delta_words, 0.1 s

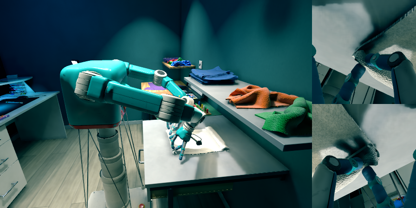R 83 517 751, -52 85 -3, -83 -52 -23, 4, tips 0 -11 121, 86 0 117, 0 6 122, -87 0 116. L 75 518 970, -51 86 -3, 85 51 -14, 4, tips 0 11 121, 86 0 116, 0 -7 119, -89 0 114. Base. Camera 1298, -1 33 94, 100 3 0

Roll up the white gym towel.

R right 6 tipnear 1 ccw 1 tipright 5 open 17t500495503i509500493m500513501r494500496 L right 6 down 1 tipaway 1 cw 1 tipright 4 open 17t500506503i510500492m500488505r493500494 B500500500
